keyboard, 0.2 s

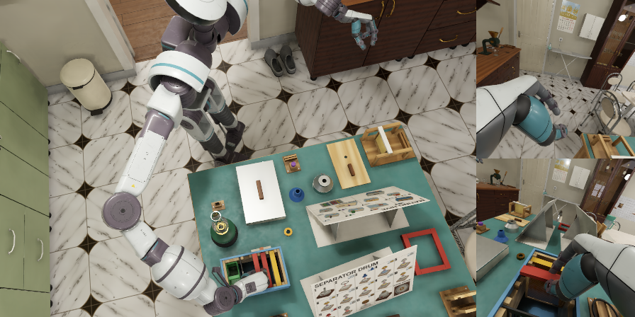R -21 1507 148, 10 95 31, 98 -15 13, 0, tips 30 41 154, 32 76 158, 8 43 95. L 480 1320 1103, 31 71 -63, -90 2 -43, 6, tips 29 -36 154, 30 -81 155, 7 -43 95. Base. Camera 1661, -6 92 39, 100 7 0

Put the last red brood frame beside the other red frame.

R> f8 w1
